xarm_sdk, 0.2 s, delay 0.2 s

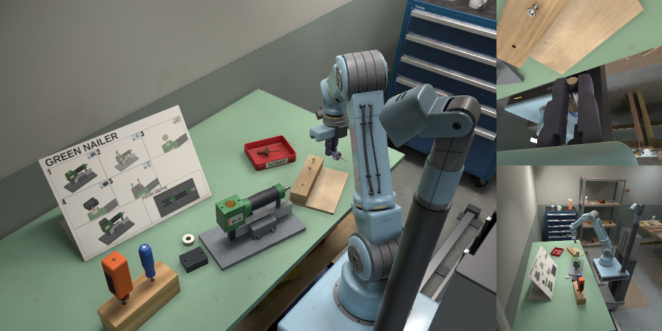R 377 -287 137, -15 14 -98, -29 -95 -9, 10. Base. Camera -189 726 1016, 52 -57 -64, -74 -67 0
arm.set_servo_cartesian([377.3, -286.8, 137.2, -174.8, 10.5, -15.8])
arm.set_gripper_position(123)
base.move(0.0, 0.0, 0.0)

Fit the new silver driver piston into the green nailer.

arm.set_servo_cartesian([381.1, -246.6, 155.5, -162.3, 4.1, -3.1])
arm.set_gripper_position(0)
